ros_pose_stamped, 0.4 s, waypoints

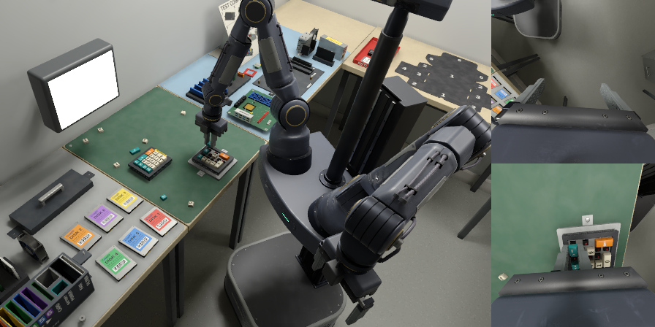R 273 -350 62, 0 0 -100, -53 85 0, 17. L 326 412 358, 0 0 -100, 0 100 0, 110. Base. Camera 707 623 1054, -37 -60 -71, -90 42 11
right_pose: {position: {x: 0.2725, y: -0.3499, z: 0.0616}, orientation: {x: -0.274, y: 0.962, z: 0.002, w: 0.000}}
right_gripper: {position: 0.0174}
left_pose: {position: {x: 0.3265, y: 0.4119, z: 0.3576}, orientation: {x: 0.000, y: -1.000, z: 0.000, w: 0.001}}
left_gripper: {position: 0.1100}
base: {forward: 0.0000, left: 0.0000, turn_left: 0.000}

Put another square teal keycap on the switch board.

right_pose: {position: {x: 0.2747, y: -0.3490, z: 0.0512}, orientation: {x: -0.278, y: 0.961, z: -0.002, w: -0.002}}
right_gripper: {position: 0.0129}
left_pose: {position: {x: 0.3265, y: 0.4120, z: 0.3576}, orientation: {x: 0.000, y: -1.000, z: 0.001, w: 0.001}}
base: {forward: 0.0001, left: 0.0000, turn_left: 0.000}
